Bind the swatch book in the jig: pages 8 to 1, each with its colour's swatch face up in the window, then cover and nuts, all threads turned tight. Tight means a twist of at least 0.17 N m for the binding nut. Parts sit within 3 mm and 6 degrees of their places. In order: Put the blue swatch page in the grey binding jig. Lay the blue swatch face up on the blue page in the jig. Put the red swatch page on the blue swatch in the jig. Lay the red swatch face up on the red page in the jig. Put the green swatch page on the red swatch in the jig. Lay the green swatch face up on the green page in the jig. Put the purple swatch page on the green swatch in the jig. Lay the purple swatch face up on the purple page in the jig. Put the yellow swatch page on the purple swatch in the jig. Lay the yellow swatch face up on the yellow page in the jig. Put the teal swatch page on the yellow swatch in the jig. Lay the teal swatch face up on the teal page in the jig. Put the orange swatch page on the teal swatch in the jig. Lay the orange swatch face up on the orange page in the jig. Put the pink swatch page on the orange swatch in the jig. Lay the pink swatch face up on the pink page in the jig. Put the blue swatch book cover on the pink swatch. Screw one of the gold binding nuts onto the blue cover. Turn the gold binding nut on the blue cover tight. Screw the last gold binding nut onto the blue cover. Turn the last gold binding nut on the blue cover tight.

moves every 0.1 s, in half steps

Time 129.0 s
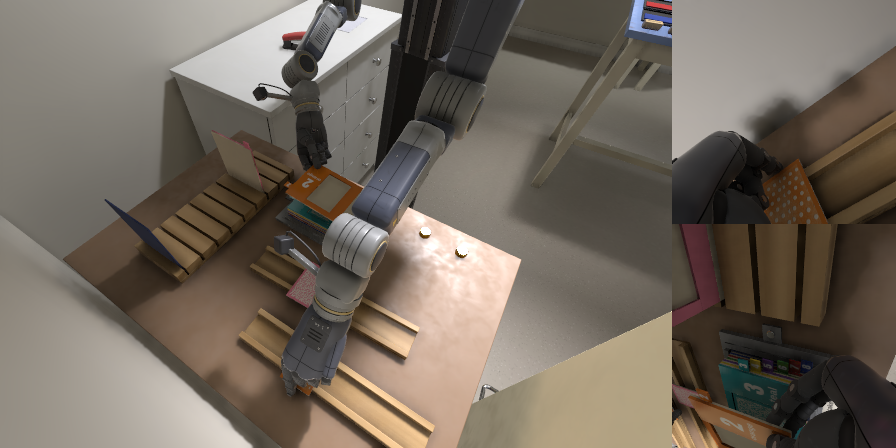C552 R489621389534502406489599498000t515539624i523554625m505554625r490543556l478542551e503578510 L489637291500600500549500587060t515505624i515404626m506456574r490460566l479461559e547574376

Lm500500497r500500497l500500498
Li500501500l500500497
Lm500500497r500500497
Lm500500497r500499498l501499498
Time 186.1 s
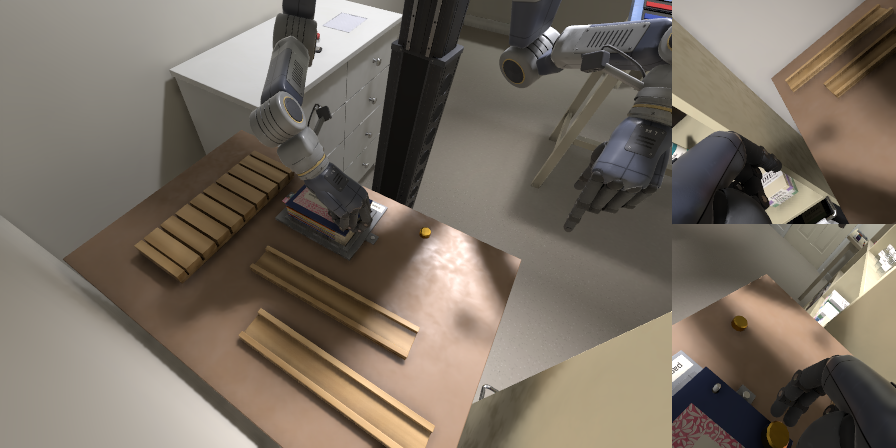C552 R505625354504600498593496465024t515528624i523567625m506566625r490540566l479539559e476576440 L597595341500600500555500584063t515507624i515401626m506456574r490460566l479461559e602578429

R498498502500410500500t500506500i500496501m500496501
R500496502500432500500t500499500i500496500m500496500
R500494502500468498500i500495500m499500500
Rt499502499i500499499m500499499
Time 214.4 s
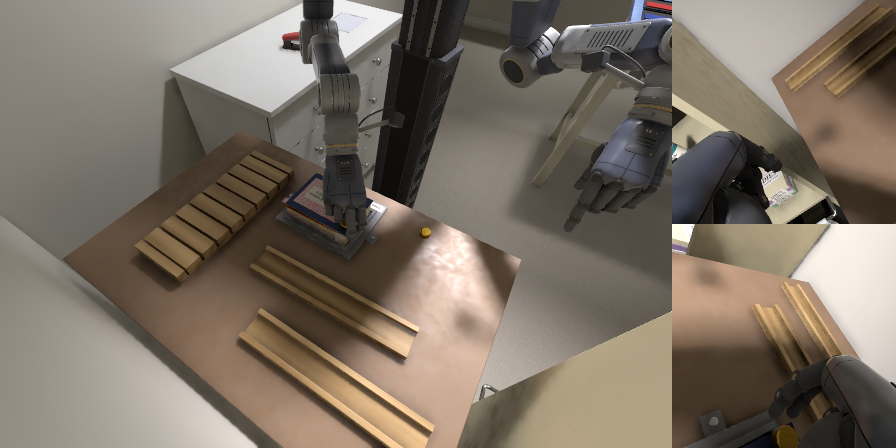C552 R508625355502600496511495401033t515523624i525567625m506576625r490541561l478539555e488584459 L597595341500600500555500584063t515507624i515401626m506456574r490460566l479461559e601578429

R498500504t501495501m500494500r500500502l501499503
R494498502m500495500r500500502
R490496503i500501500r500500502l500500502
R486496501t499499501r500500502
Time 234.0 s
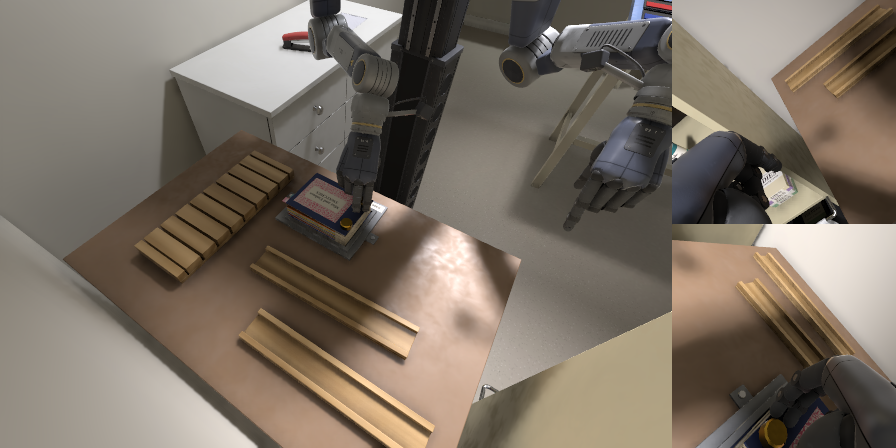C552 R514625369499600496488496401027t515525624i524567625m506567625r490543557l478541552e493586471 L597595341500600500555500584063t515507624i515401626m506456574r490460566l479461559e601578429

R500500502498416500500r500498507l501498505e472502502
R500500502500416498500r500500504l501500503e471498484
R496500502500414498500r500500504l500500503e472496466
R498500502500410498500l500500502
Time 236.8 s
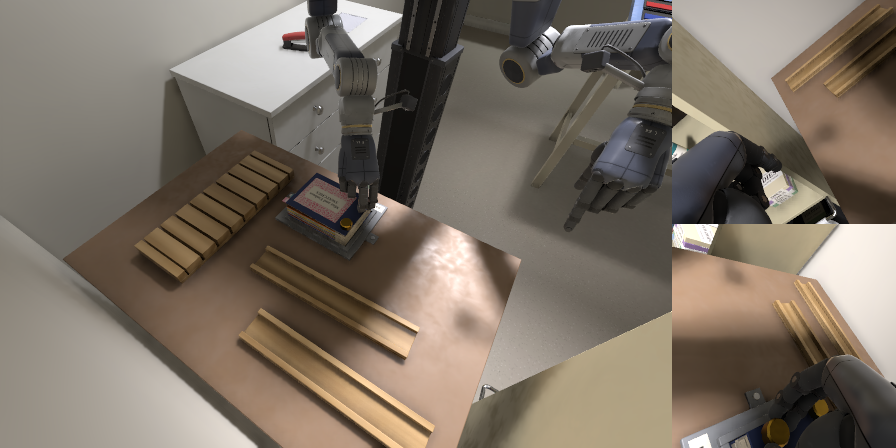C552 R514625369500600496500496400017t515531624i524564625m506562625r490541557l478541551e492586472 L597595341500600500555500584063t515507624i515401626m506456574r490460566l479461559e601578429

R500498500498590500500r499501499e537496476
R500498500500598500500
R500498500500604500500
R500498500500612500500
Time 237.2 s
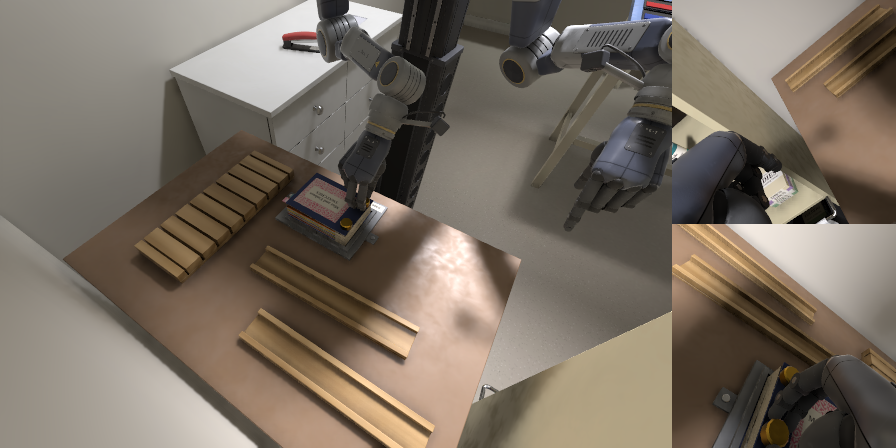C552 R514625369498600496434496425017t514530624i524563625m506562625r490542556l478541551e502584464 L597595342500600500555500584063t515507624i515401626m506456574r490460566l479461559e601578429

R500496500500594500500t502506498i499498499m500498499
R498496500500546502500t501501500i500501500m500499500
R498496500500490502500t501499500i500502500m500501500
R496498502502434500500t501498500i500503500m500503500
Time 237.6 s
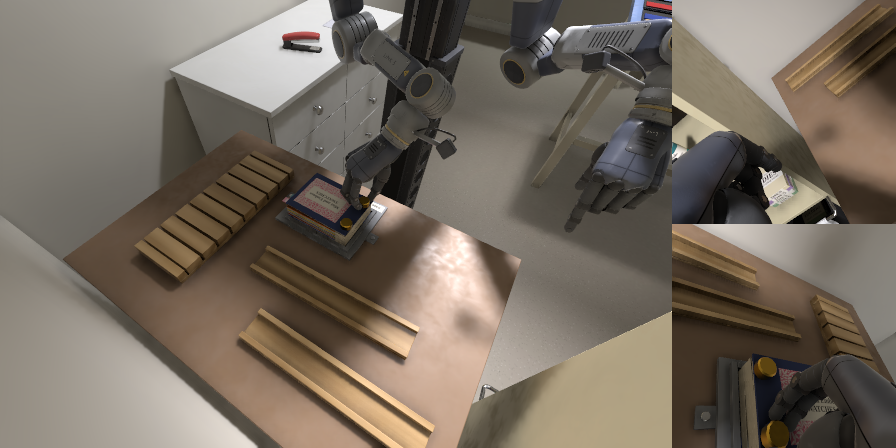C552 R515625369496600497412495453020t512528624i524564625m506562625r490542556l478541551e509581456 L597595341500600500555500584063t515507624i515401626m506456574r490460566l479461559e601578429

R496500502502400500500t501497500i500504500m500504500
R498500504500388500500
R498498504500392500500
R500498502500404500500t501500500m500502500r500499502l500499501e454508537
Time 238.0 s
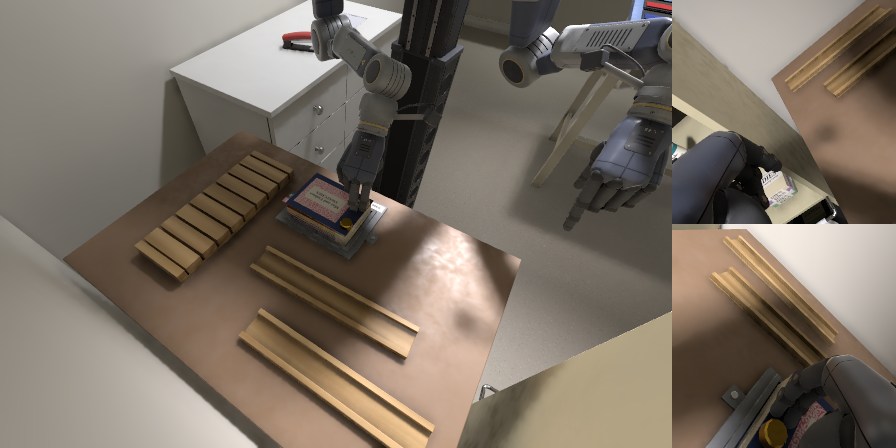C552 R514625369498600496470496405026t513526624i524568625m506566625r490542556l478541551e495586470 L596595342500600500555500584063t515507624i515401626m506456574r490460566l479461559e601578429

R500500502498412500500r501497503l501498505
R500502502500414500500t501500500m500502500r500499506l501498505e472500502
R500500502500416498500r500499504l501498504e473498482
R496500502500416498500r500500503l500500504
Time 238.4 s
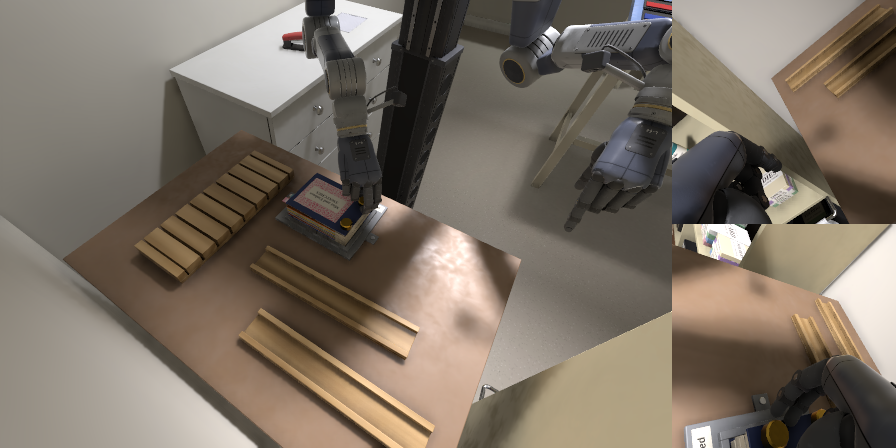C552 R514625369501600496534496406027t514526624i524568625m506568625r490540561l479539556e489586470 L597595341500600500555500584063t515507624i515401626m506456574r490460566l479461559e601578429

R498500502500410500500r500500502
R498498502500402500500r500500502l500500503
R498500502500396500500r500500502e471476410
R498500502500390500500r500500502
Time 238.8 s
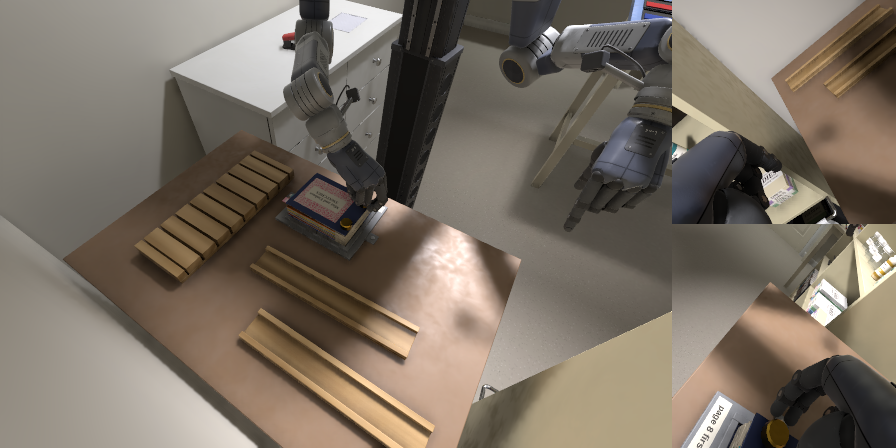C552 R515625369503600497588496453027t514526624i524568625m506568625r490540564l478539559e484583456 L597595341500600500555500584063t515507624i515401626m506456574r490460566l479461559e601578429

R496498502502384500500t501504500i500496500m500495500r500500502
R498498502502382500500
R498498502500404500500t500504500i500496500m500495500
R498496504500452500500t500503500i500495500m501500500
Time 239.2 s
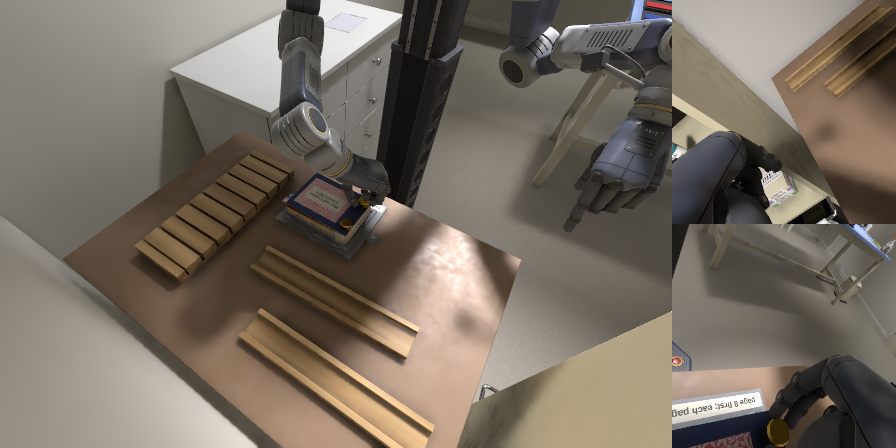C552 R514625369504600501595496532021t515529624i524565625m506564625r490540566l478539560e480570431 L597595341500600500555500584063t515507624i515401626m506456574r490460566l479461559e601578429

Rt500499500i500499500m500499500
Rt500504499i499498499m500497499r500500499l501501499
R498498504500500500500t501508498i499497499m499495498r500500497l501501497
Rt501511497i499496498m500494497
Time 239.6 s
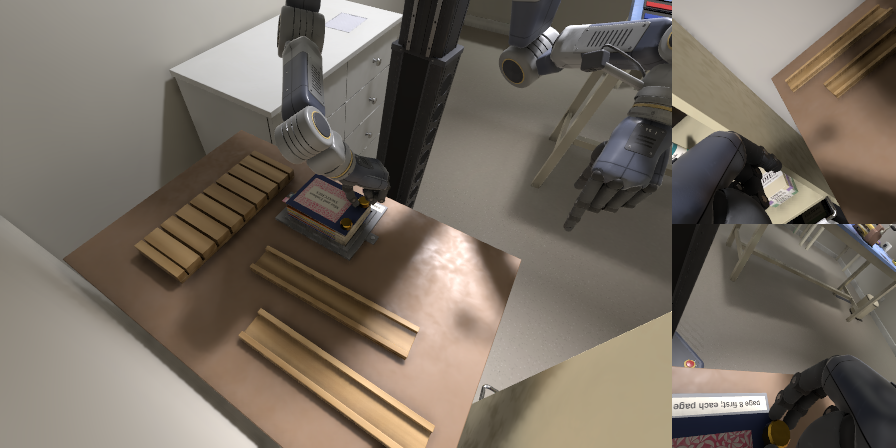C552 R514625369504600501593496537019t515530624i524564625m506564626r490540565l479539558e481569430 L597595342500600500555500584063t515507624i515401626m506456574r490460566l479461559e601578429

Rr500500497l501500497
Ri499495499m500493498r500500497l500500498
R500498502l500500498
R502496502r500500497l500500498
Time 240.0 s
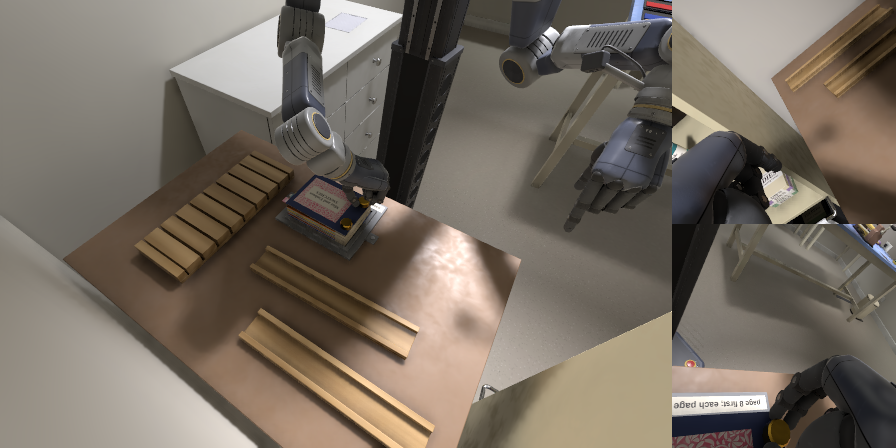C552 R514625369504600501593496537018t516531624i523564625m506564626r490540561l479540555e481569430 L597595341500600500555500584063t515507624i515401626m506456574r490460566l479461559e601578429

Rl500501498
Rr500501497l500501498
hold
Rl500501498
R500496502500506500500r500501499
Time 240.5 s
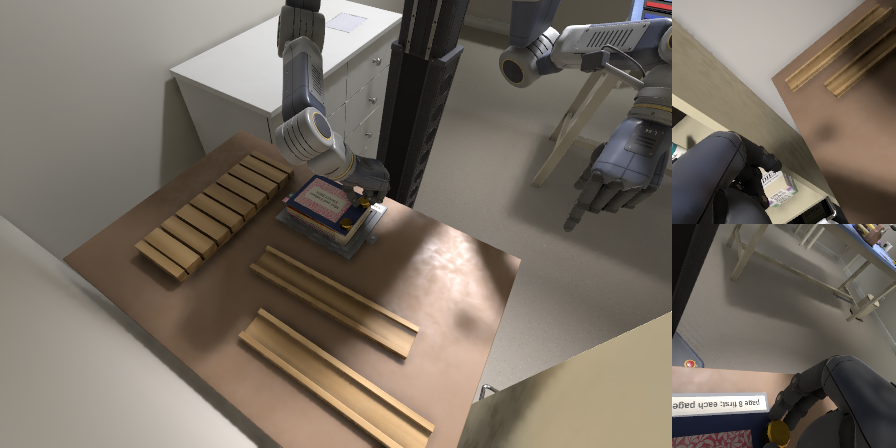C552 R514625369504600501593496537018t516531624i523563625m506563626r490541558l478541552e481569430 L597595341500600500555500584063t515507624i515401626m506456574r490460566l479461559e601578429

R500498502500544500500t499506498i500497499m500496498
R500498504500590500500r499501499
R500498504498612498500t499507498r499501499
R500498504498616498500r500502499
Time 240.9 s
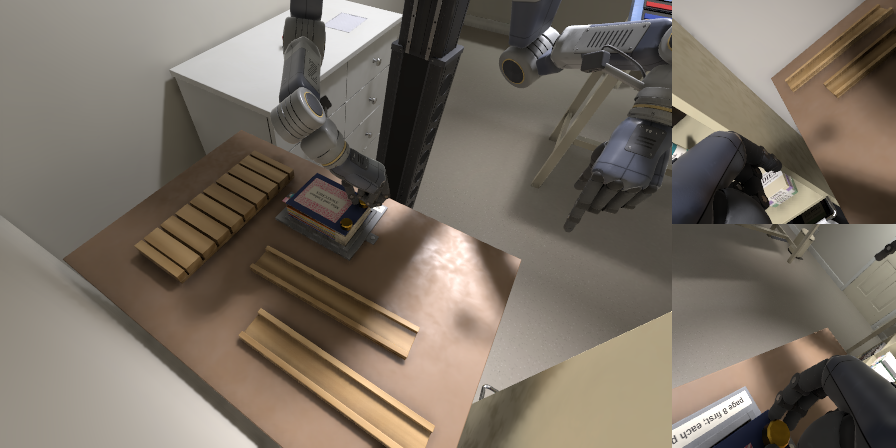C552 R514625369504600499598496482018t515530624i524563625m506563625r490542556l478541551e482580447 L597595341500600500555500584063t515507624i515401626m506456574r490460566l479461559e601578429

R500496502500616500500t501508498m500495498
R500496502500612500500t502510498i499496499m500494498e534526596
R502496502498602498500e535516576
R500496502498590498500e527508554
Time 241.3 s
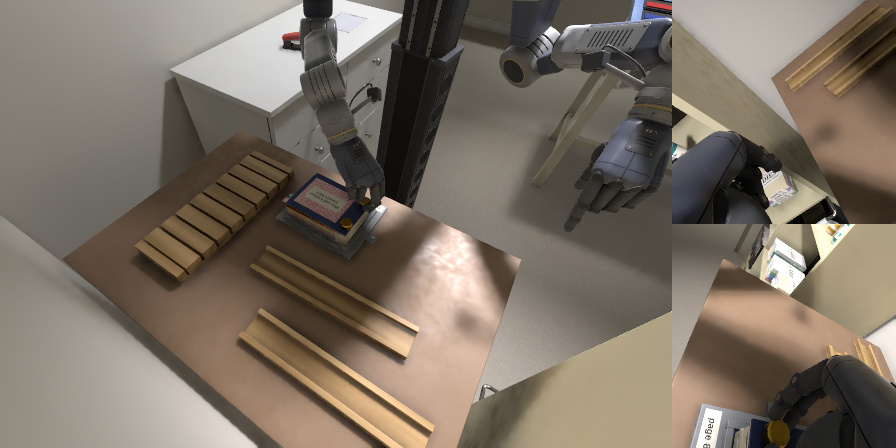C552 R515625369502600496553496415018t515530624i524563625m506563625r490543556l478541551e488586468 L597595341500600500555500584063t515507624i515401626m506456574r490460566l479461559e601578429

R500496500500584500500e522504533
R500496500500584500500e523500515
R500498502498584500500
R500498502498588500500
